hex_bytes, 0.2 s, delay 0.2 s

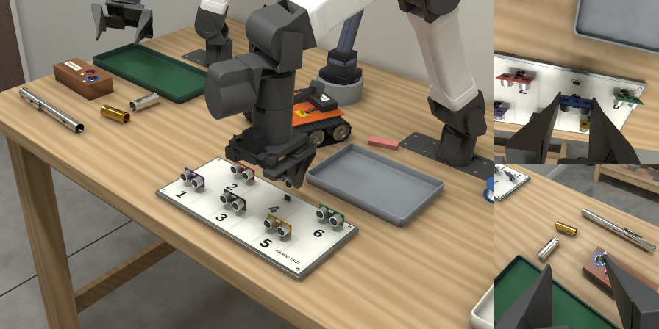R -263 486 1227, -10 65 -76, -99 -14 1, 75. L 72 542 805, 0 100 -1, 75 -1 -67, 44. Camera 603, 1 54 84, 100 -2 0

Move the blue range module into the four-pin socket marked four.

8008008008008008000007E97F88078087E88038BD
